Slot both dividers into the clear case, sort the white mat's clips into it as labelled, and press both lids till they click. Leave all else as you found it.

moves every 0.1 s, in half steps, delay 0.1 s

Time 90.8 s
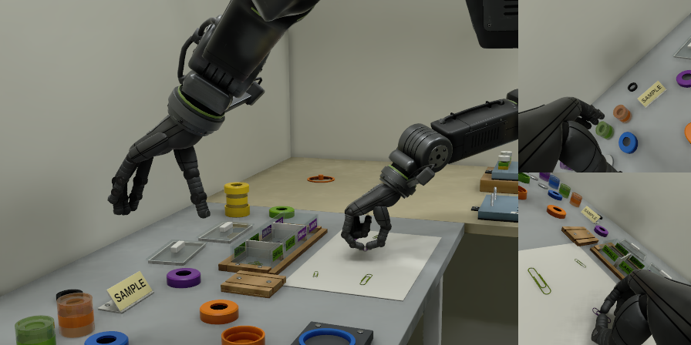C512 R541595534495598482400496509000t515530590i516545592m505537557r492534551l482533546e633534571 L472556452500600500592500461081t513510603i518411604m503410605r489410602l476412586e518484377

R420466560500476500500
R405480569500474500500
R398490575500472500500
R400496574498474501500
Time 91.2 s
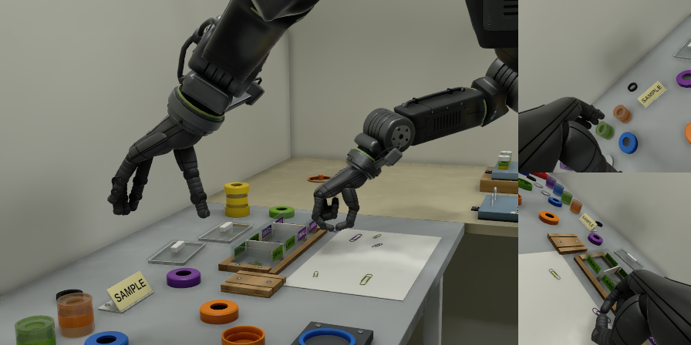C512 R527591544498598481400497494000t515530590i516545592m505537557r492534551l482534546e618531583 L471556452500600500592500461081t513510603i518411604m503410605r489410602l476412586e518484377

R405498571499476503500
R420498560499480503500i501496498r500501499l500500499
R436496548501486502500t500505498m500501499
R457500531500492500500i501495497m500501498r500501498
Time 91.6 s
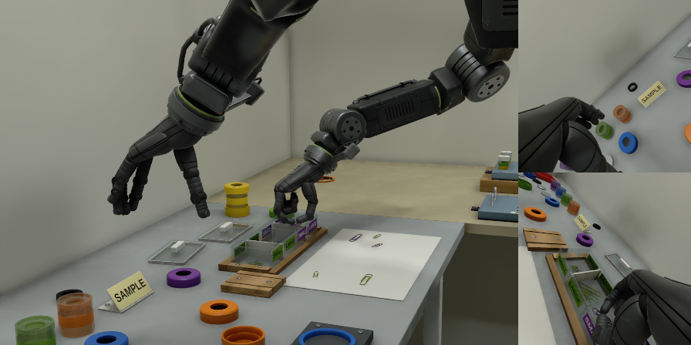C512 R513591554500598481402496482000t515530590i516545592m505537557r492535550l482534546e605527588 L471556452500600500592500461081t513510603i518411604m503410605r489410602l476412586e518484377

R479510517500496500500l500501499
R494516507t501503499i501496498
R503520501i501497498m500499501r500500501
R502516499l500499501
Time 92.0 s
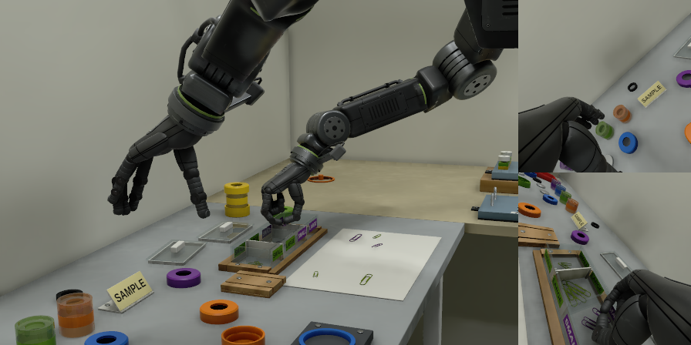C512 R509593557500598481402496479000t515531590i516545592m505537555r492535549l482535544e599526589 L471556452500600500592500461081t513510603i518411604m503410605r489410602l476412586e518484377

hold
R502504499m500500501
hold
hold
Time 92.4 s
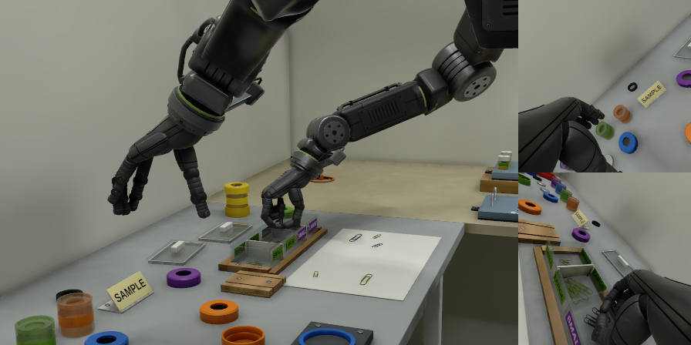C512 R509595557500598481402496479000t515531590i516545592m505537557r492535550l482534545e599526588 L471556452500600500592500461081t513510603i518411604m503410605r489410602l476412586e518484377

hold
Rt500501499i500498499
R502494499t500499500i500499500
R503482496500502500500i500501500
R505470487500506500500t500498500i500502500
R513474458500512500500t500497500i500503500
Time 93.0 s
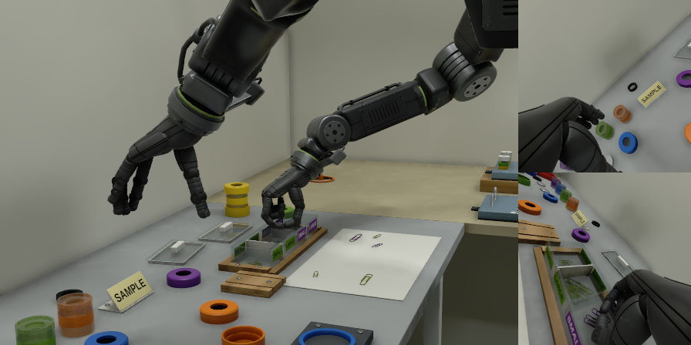C512 R509594557500598481402496480000t515530590i516545592m505537557r492535550l482534545e599526589 L471556452500600500592500461081t513510603i518411604m503410605r489410602l476412586e518484377

R525484426500520500500t500495500i499507500m500500502r500500502l500500501
R532492399500528500500t500498500m500500504l500500502
R537496383501532502500i499504499m500500504l500500502
R538500374501536502500m500500503r500500502l500500502
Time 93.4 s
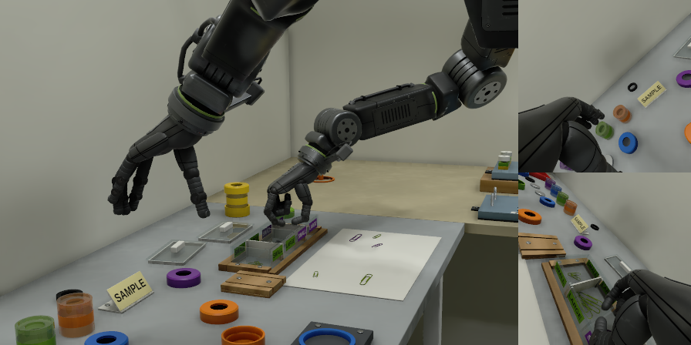C512 R512591547499598481401497489005t515526590i516551592m505537559r492535551l482534546e604531584 L471556452500600500592500461081t513510603i518411604m503410605r489410602l476412586e518484377

R539504376501536502500m500500502
R535520386500536500500r500498503l501499502e535560382
R531536401500532500500l501499502
R522548430502522499500r500500501
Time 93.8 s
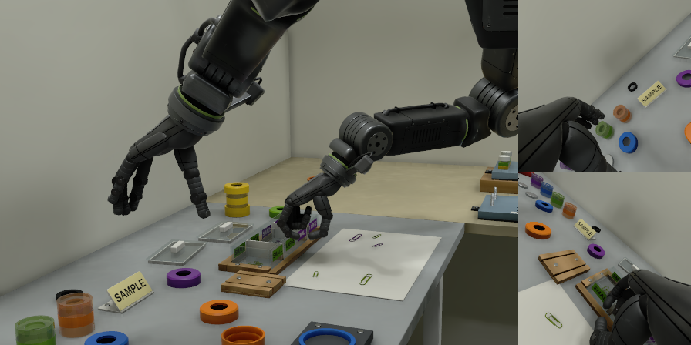C512 R518591526494598482401496509005t514527590i515553592m505537562r492535554l482533548e611542566 L471556452500600500592500461081t513510603i518411604m503410605r489410602l476412586e518484377

R515550457503514501500r500500501
R508540481
R504528494
R502518499
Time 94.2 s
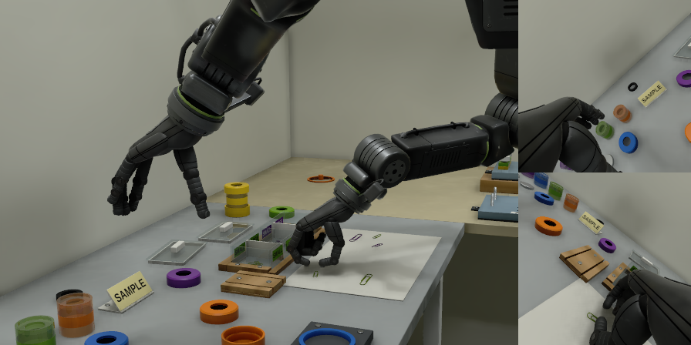C512 R521600517493598483402496520005t514527590i515553592m505537562r492534556l482533550e614547553 L471556452500600500592500461081t513510603i518411604m503410605r489410602l476412586e518484377

R503512501
hold
hold
hold
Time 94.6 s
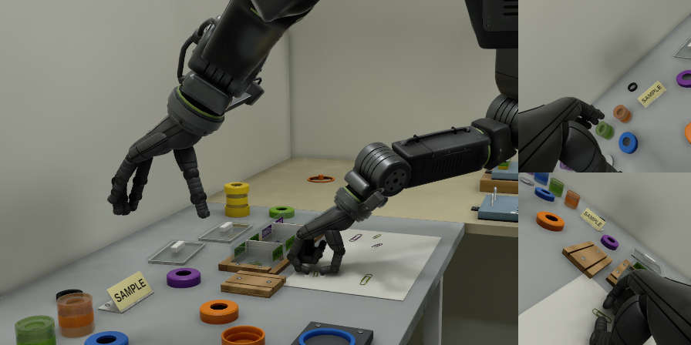C512 R521602517492598483402496520005t515527590i515553592m505537562r492534556l482533550e614547552 L471556452500600500592500461081t513510603i518411604m503410605r489410602l476412586e518484377

Rt500499501
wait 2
Rt500503501i500495500
hold
Rt500504500
Rt500503500i501495500
R501502502i501495500
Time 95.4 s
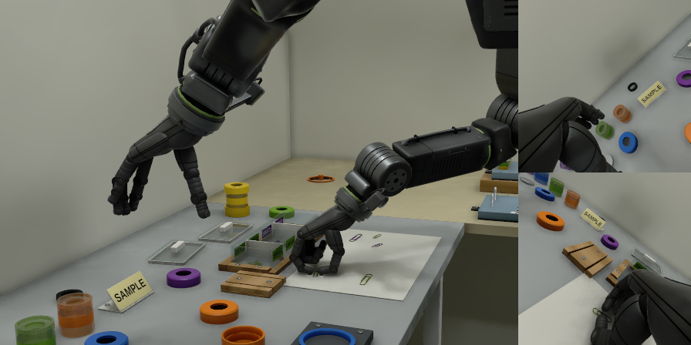C512 R521602517492598483402496520000t515530590i515548592m505537562r492534556l482533550e614547552 L472556452500600500592500461081t513510603i518411604m503410605r489410602l476412586e518484377

Rt500502501i501495500
Rt500500499i500498499r500500499
Rt500503498i500497497m500500498r500500498l500500498
R503500501m500500497r500500497
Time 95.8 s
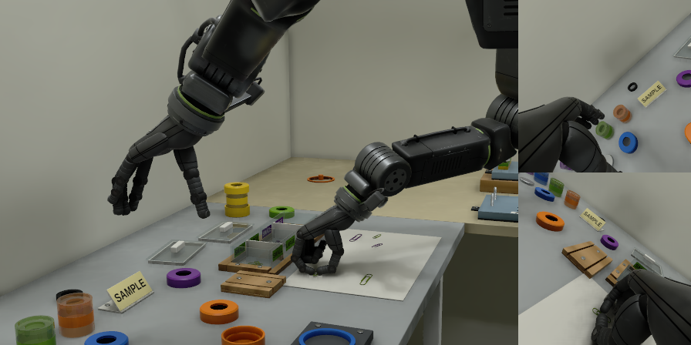C512 R521602517492598483402496520000t515531591i516545592m505537562r492534556l482533550e614547552 L471556452500600500592500461081t513510603i518411604m503410605r489410602l476412586e518484377

R503492501t500504499i501496498l501500498
R503482501498498501500m500500497r500500498l501500498
R503468501498494501500r500500498
R492456506500486500500t500503499i500497499m500500497r500500498l500500498
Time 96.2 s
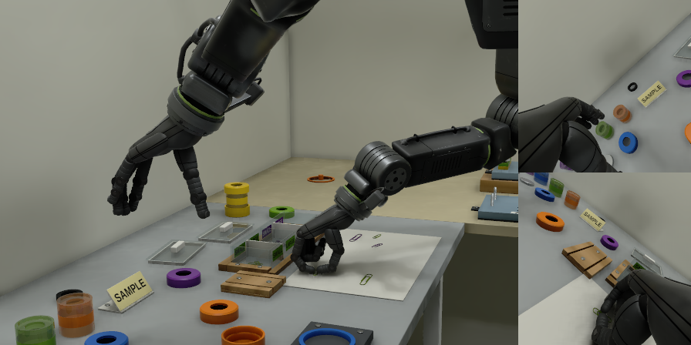C512 R521601517493598483402496520000t515531590i516545592m505537559r492534553l483533548e614547553 L471556452500600500592500461081t513510603i518411604m503410605r489410602l476412586e518484377

R475446516500478500500l500501499
R449450533500468500500m500500499r499501499
R425462547500460500500m500500501l500501500
R413478554500458500500
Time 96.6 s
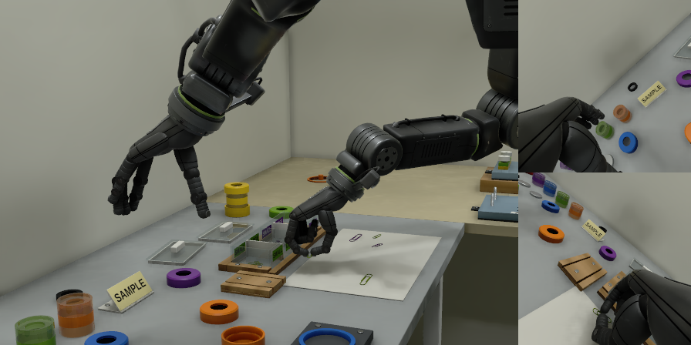C512 R517593519494598482401496509000t515531590i516545592m505537556r492534551l482533546e610545560 L472556452500600500592500461081t513510603i518411604m503410605r489410602l476412586e518484377

R411488555500460500500
R423494547498466501500i501497498
R441496539498476501500m500500499
R462500527498486501500t501504498i501495497r500501499l500500499
